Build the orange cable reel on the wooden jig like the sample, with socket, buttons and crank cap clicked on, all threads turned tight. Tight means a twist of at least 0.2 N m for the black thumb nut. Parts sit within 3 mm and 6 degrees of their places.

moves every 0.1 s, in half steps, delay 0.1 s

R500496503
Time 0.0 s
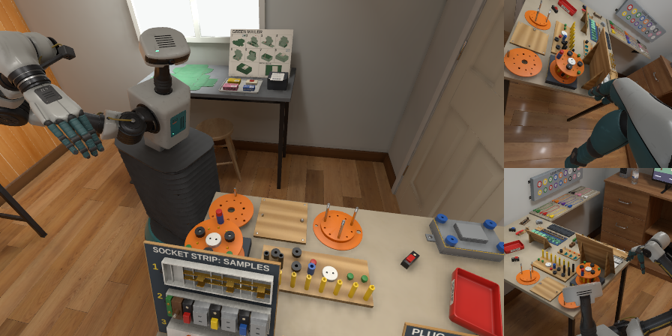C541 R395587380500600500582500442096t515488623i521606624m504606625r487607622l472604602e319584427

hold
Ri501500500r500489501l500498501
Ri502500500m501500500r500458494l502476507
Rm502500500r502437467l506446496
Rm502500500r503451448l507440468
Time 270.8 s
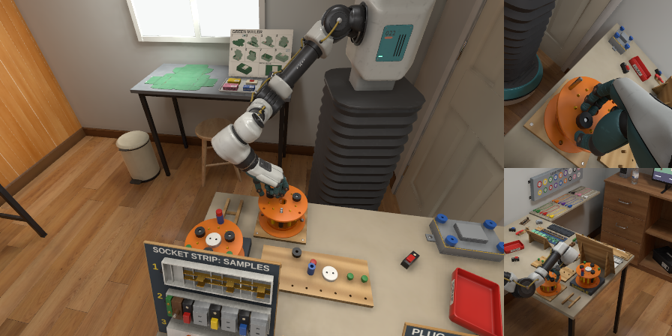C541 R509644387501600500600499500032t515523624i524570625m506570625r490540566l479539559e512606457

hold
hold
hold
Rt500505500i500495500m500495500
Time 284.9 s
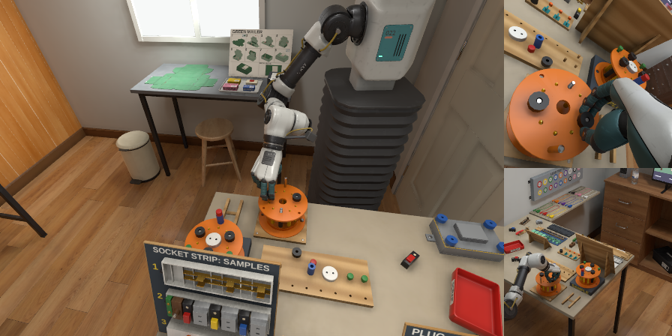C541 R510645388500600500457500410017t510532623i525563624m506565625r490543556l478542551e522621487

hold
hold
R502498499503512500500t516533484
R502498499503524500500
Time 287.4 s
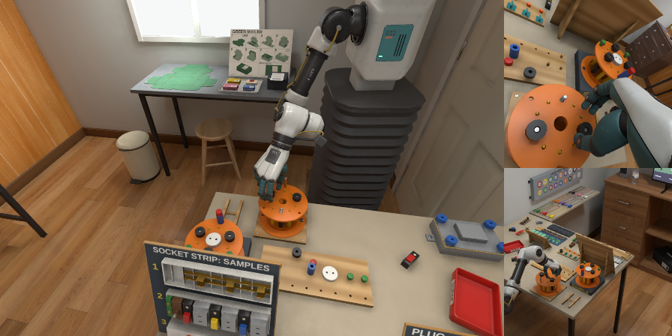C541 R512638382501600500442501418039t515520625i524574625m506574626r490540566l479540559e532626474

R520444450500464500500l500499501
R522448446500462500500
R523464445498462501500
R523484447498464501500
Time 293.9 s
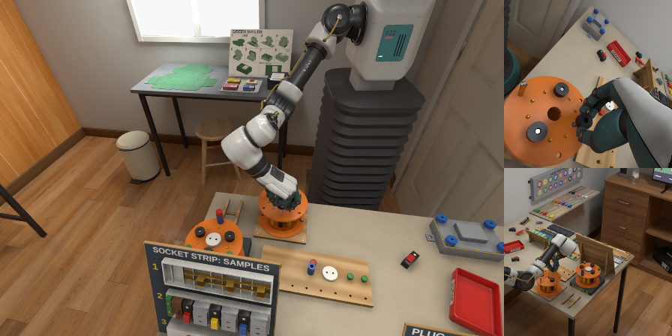C541 R516640372500600499597500476020t515530624i524564625m506564625r490543556l478542551e520606447

R502502503
R501504502
R503506500
R504506502
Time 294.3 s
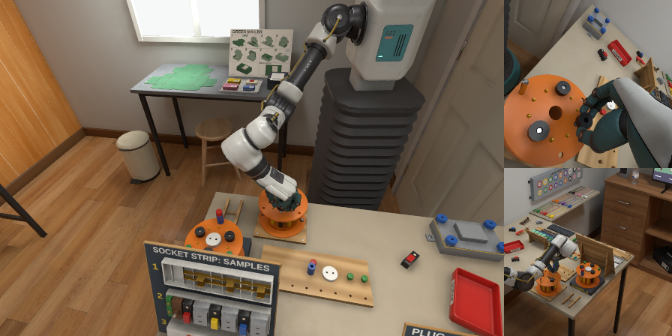C541 R516641372500600499597500476020t515530624i524564625m506564625r490543556l478542551e520607447

R502506503
R501506502
R501506502
hold
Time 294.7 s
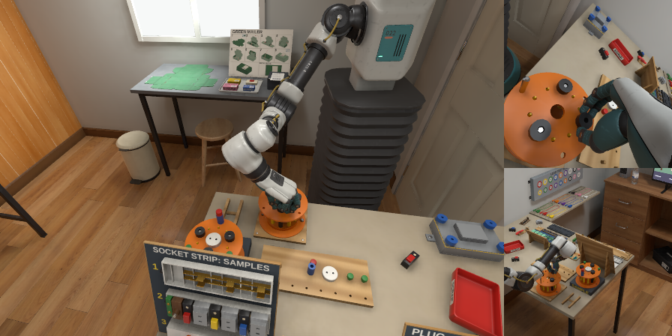C541 R516643372500600499597500476020t515530624i524564625m506564625r490543556l478542551e521607447

hold
R502500503501544502500
R502500503503590500500
R502498506500606500500
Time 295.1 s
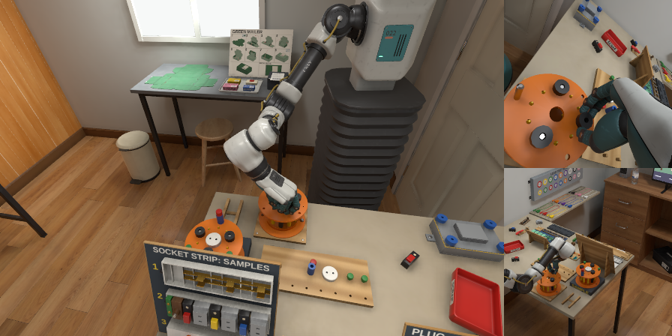C541 R516643372499600500585501447019t514530624i524564625m506564625r490543556l478542551e517610456

R502498503500604500500t503512497
R504500502500606500500
R504500502498606501500
R506498501498604501500
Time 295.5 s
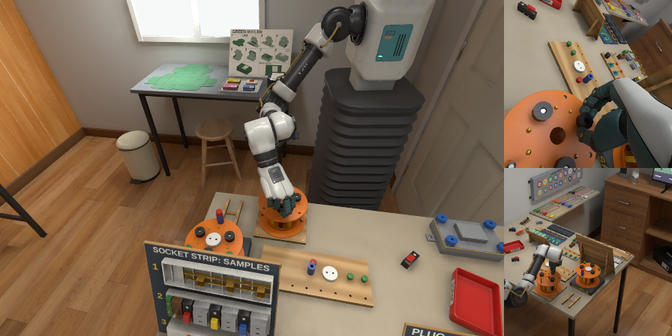C541 R516643372500600500525500403019t514530624i524564625m506565625r490543556l478542551e519617470

R506498501500604500500
R503500500500606500500
R503498500501604502500
R504498499501606502500
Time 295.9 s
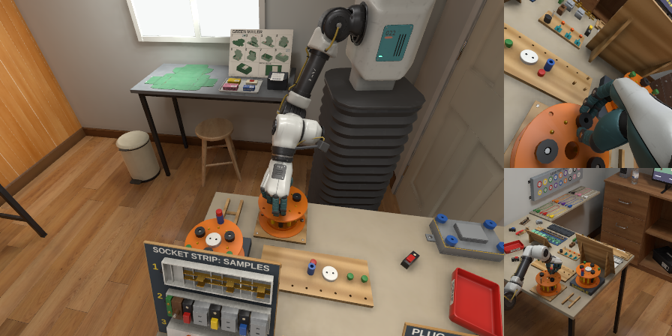C541 R516643372501600500452500412020t514530624i524564625m506564625r490543556l478542551e540628465

R504500499501608502500
R503498500501610502500
R503498500501610502500t504513497
R503498500501610502500
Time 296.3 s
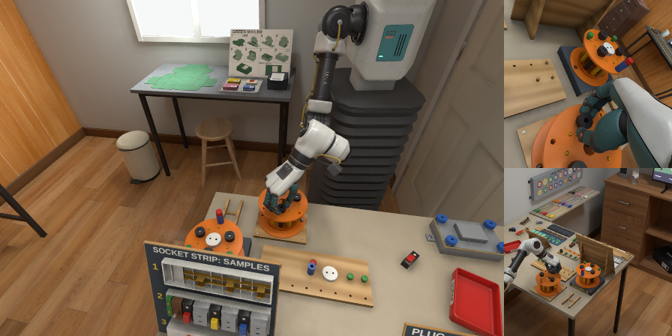C541 R516643372501600499404501473020t514530624i524564625m506564625r490543556l478542551e558627451

R503498500501608502500
R503498500501582502500
R503498500501540502500
hold
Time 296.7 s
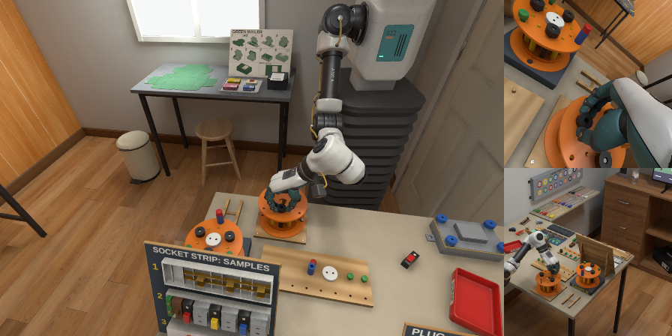C541 R516644372500600500404500529019t515530624i524564625m506564625r490543556l478542551e561620439

hold
R503496500502496499500t502509498i499495499m499496499
R503496500502486499500t500503500i500499500m500499500
R503496500500450500500t500499500i500501500m500501500
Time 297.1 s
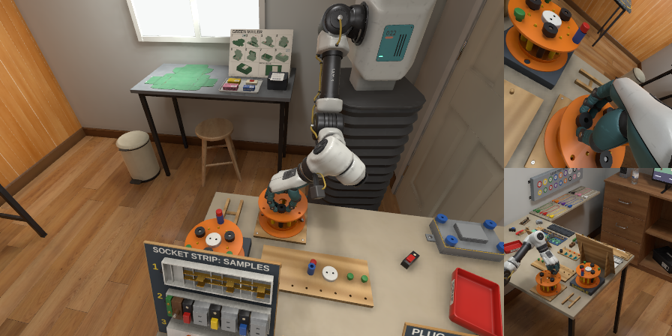C541 R516643372500600500403500525020t515529624i524565626m506565625r490543556l478542551e561620439

R502496503500412500500t500497500i500503500m501503500
R502496503499392498500t500495500i500505500m500505500
R502496503497388500500
R500496503498390501500r500499501l500499501
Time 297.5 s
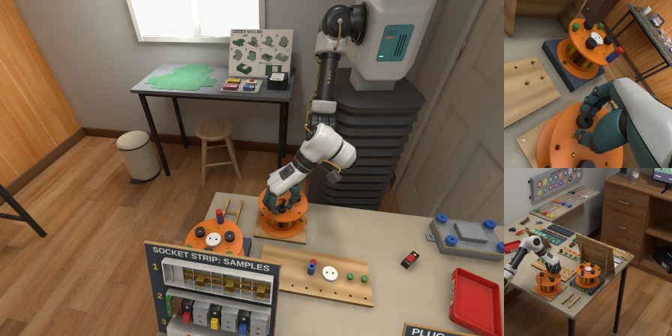C541 R517643372501600500411501455030t515525625i524569626m506570625r490543556l478542551e556628454

R500496503498390501500r500499502
R501496502500390500500r500498506l501498505
R502496503499394498500r500499504l501499503
R502496503499394498500r500499507l501499505
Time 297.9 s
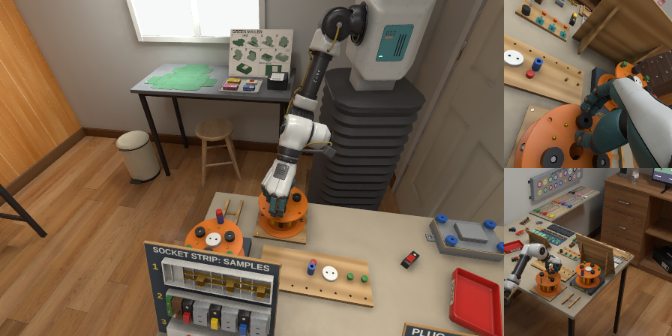C541 R516643372499600501471500404031t514524625i524570626m506570626r490541561l478540555e535626468

R502496503500394497500r500499505l501499504
R500496503500394497500r500499503l500499504
R498496501500398497500r500500502l500500502
R499496498499400498500r500500501
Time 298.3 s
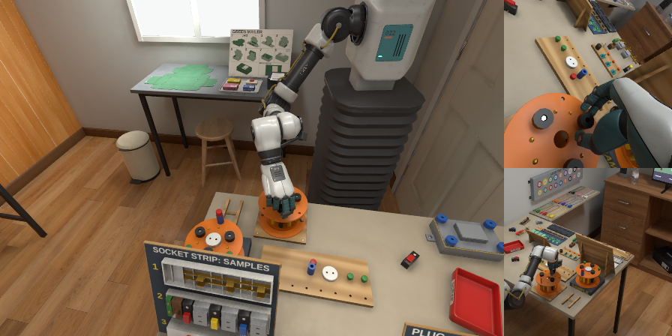C541 R516644373499600501546501411031t514524625i524570626m506570625r490540565l478539559e517615468

R499494498499400498500
R500494500502398499500
R500496500502392499500
R503496500499410498500
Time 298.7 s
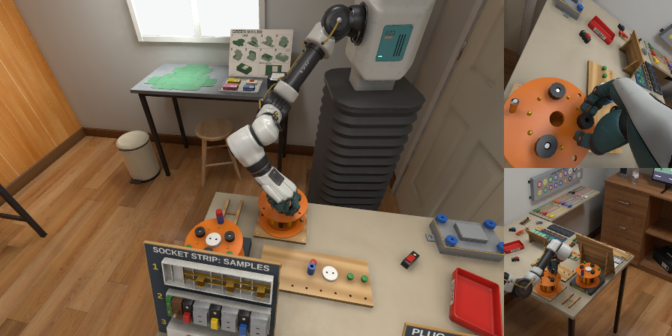C541 R516644372499600500594501467031t514524625i524570626m506570626r490540566l478539560e520608450

R504494502500452500500
hold
hold
R500496503500500500500
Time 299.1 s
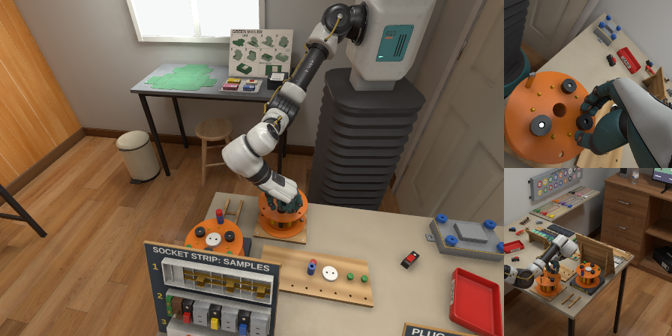C541 R516643372500600500599500488031t514524625i524570626m506570626r490540566l478539560e522606443

hold
hold
hold
Rt501506500i500494500m500495500
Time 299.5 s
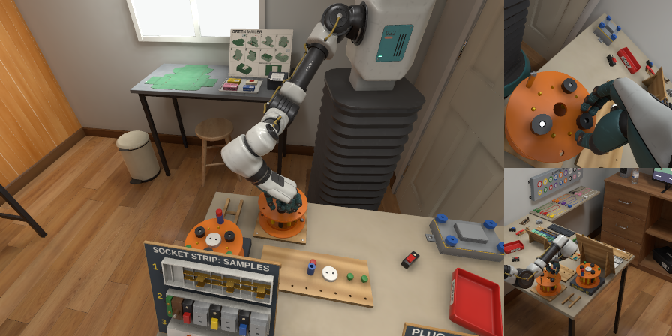C541 R516643372500600500599500488031t514524625i524570626m506570625r490540566l478539560e522606443

hold
Rt500506500i500494500m500495500
Rt500503499i499498499m500498499
Rt501509497i499495498m500495498r500500498l500500498
Rt502516495i499492498m500492497r500500497l501500497
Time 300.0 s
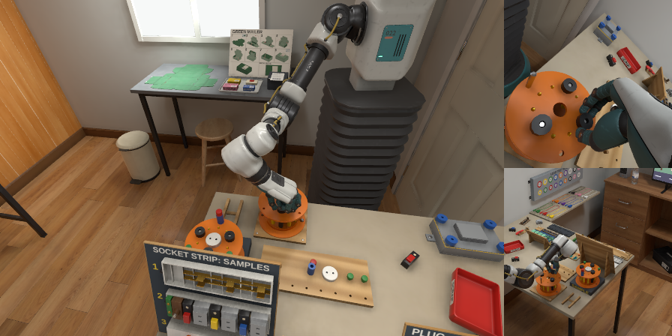C541 R516643372500600500599500488021t515529624i524564625m506566625r490540566l478539559e522606443

R503496500500506500500t502518495i499491498m500492497r500500497
R501496502500542500500t501517495m500491497r500500497l501501497
R501498502500584500500t501518494i498491497r500500497
R502498503498604501500r500500497l500500498
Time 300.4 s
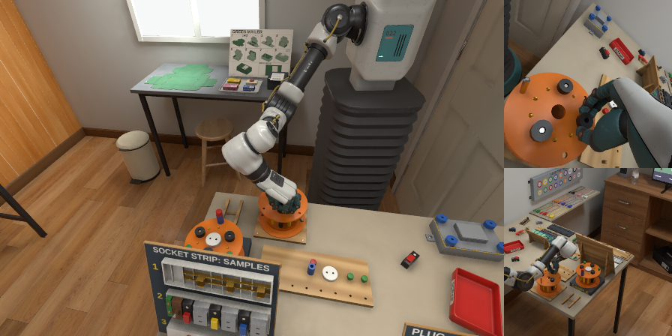C541 R516643372500600501591500459019t515531624i524564625m506565625r490540561l479540555e518609452

R502498503498606501500r500500497l500500498
R503498500500604500500
R503498498500602500500t503517495m499490496r500501497l500501498
R503498498498602501500
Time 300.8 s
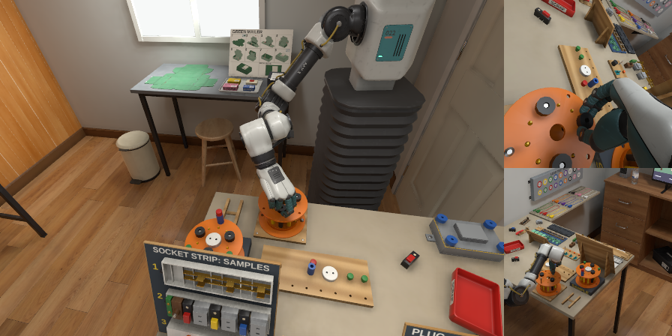C541 R516643372500600501537501407019t515531624i524564625m506565625r490540558l479540553e517616469

R502498499498602501500
R502498499501604502500m500492497r500501499l500501499
R502498499501606502500
R502498499501608502500
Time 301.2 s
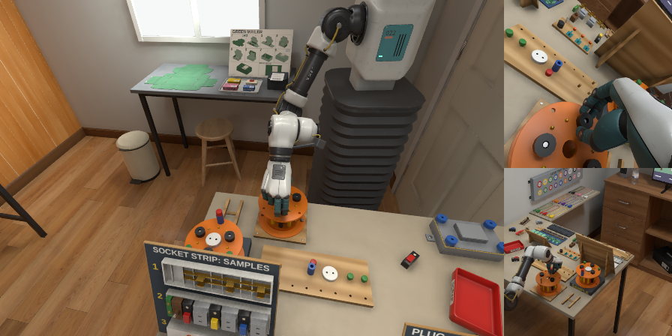C541 R517643372501600500463500407019t516530624i524563625m506564625r490542557l478541551e537627467

R502498499501610502500t501518494r499501499
R502498499501612502500
R502498499504612502500
R500498500504614502500
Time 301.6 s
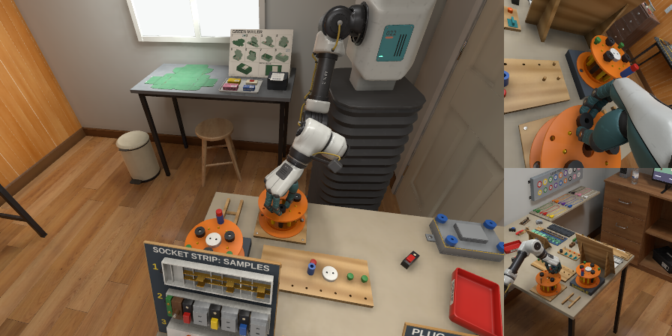C541 R517643371501600500407501463019t515530624i524563625m506565625r490542556l478542551e557627452

R500498500501614502500
R501498502501598502500
R501498502501556502500
hold
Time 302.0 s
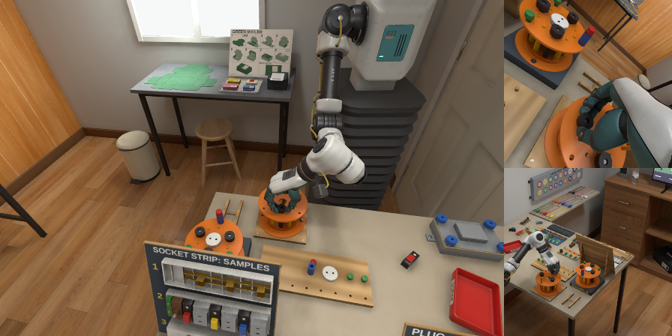C541 R516644371500600500404500528019t514530624i524563625m506565625r490542556l478542551e561619438

R502496503500502500500
hold
Rt502512497i499494499m500494498
R501496502500496500500t500503500i500499500m500499500
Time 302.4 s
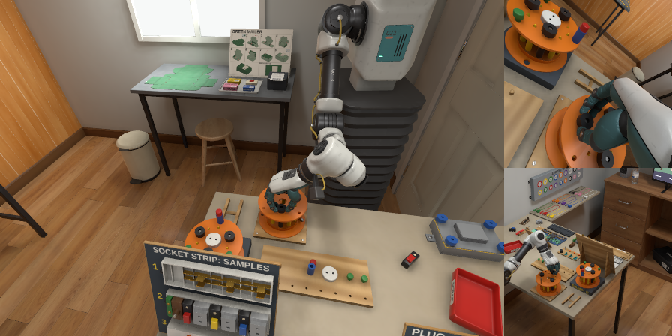C541 R516644371500600500404500529019t514530624i524563625m506565625r490542556l478542551e561619438

R501496502500478500500t500498500i500501500m500501500
R503496500499440498500t500497500i500503500m500503500
R504496502499406498500t500495500i500505500m500505500r500500501l500500501
R502496503500392500500t500495500i500505500m500505500r500500503
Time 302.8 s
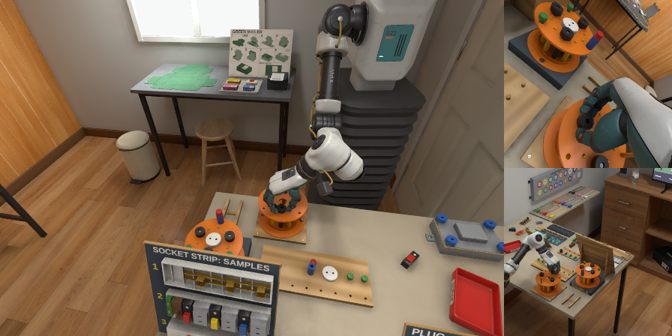C541 R517644371501600500400501490026t514527624i524567626m506568625r490542556l478542551e560624446

R501496504498388501500m501502500r500499503l501498505
R500496503498390501500r500498507l501499503
R501496502499390498500l501497504
R501496502499390498500r500500504l501498503
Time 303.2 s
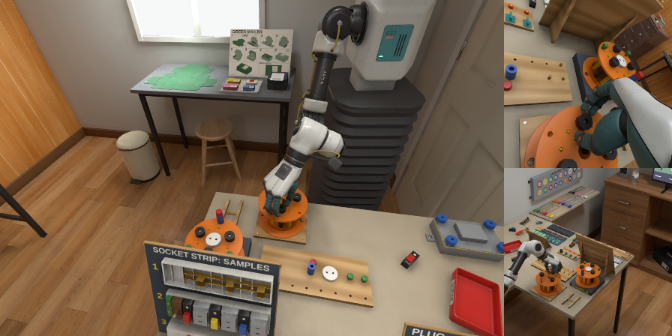C541 R516644372500600501439501421032t515523624i524570625m507571625r490540563l479540556e546629462

R502496503499392498500r500500502
R502496503499394498500r500500502l500500502
R501496502499396498500
R501496502500398497500l500501501
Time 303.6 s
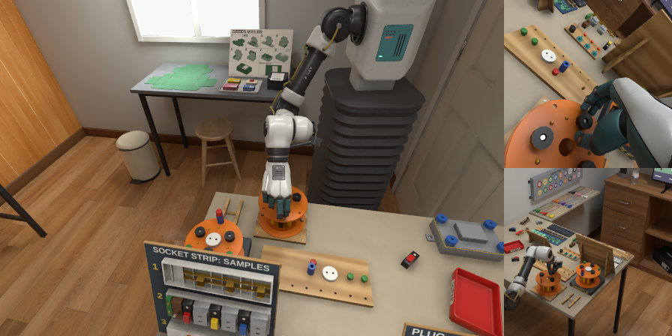C541 R516644372499600501513501401032t515523624i524570625m507570625r490540566l479538559e522620471

R500496500500398497500
R499494498500400497500
R499494498499398498500
R500496500499396498500
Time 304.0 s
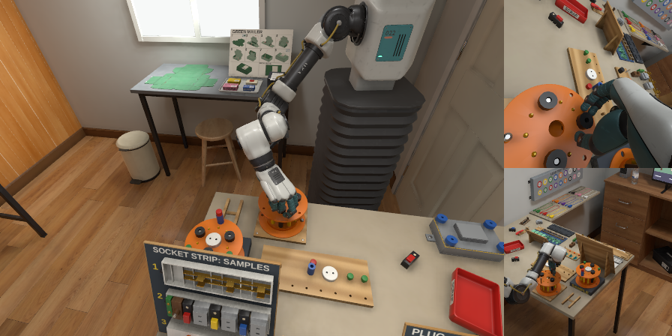C541 R516644372499600500577501436032t515523624i524570625m507570625r490540566l479539559e516611460

R500496500500392500500
R503494500500418500500
R506494501502460499500
hold
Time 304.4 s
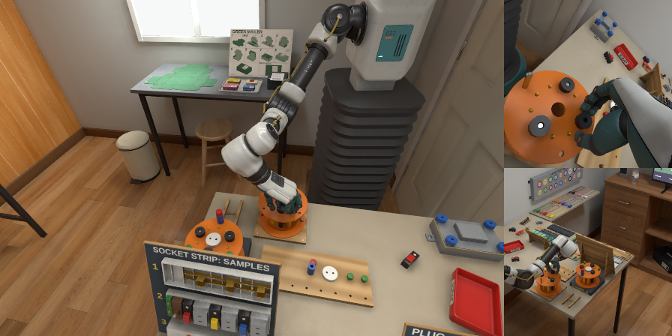C541 R516644371500600500599500488032t515523624i524570625m507570625r490540566l479539559e523606443

hold
hold
R501496502
Rt500505500i500495500m500495500
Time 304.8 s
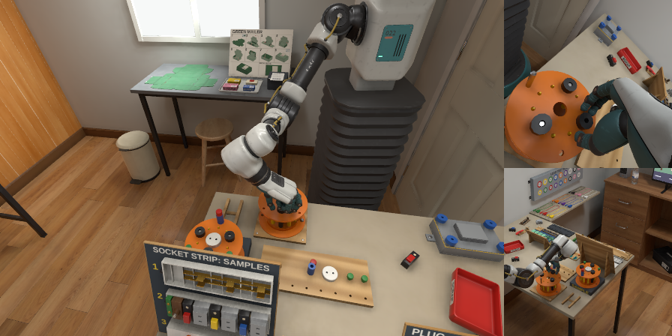C541 R516643372500600500599500488032t515523624i524570625m507570625r490540566l479539559e523606442

hold
R502496503t500505500i500494500m500495500
R501496504t500505500i500496500m500496500
Rt501505499i500498499m500497499
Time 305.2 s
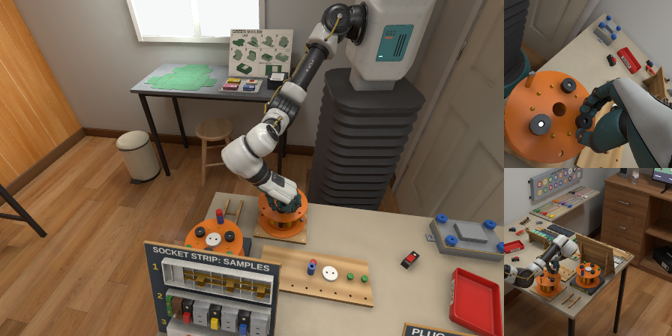C541 R516643372500600500599500488022t515528625i524565626m507565626r490540566l479539559e523606443

Rt502511497i499495498m499494497r500500497l500501498
Rt502517494i498492497m499491496l501500497
Ri499491497r500500497l501501497
R501496502500510500500t502517495i499490498m500490497r500500497l501501498
R501496502498552501500i499490497l501501498
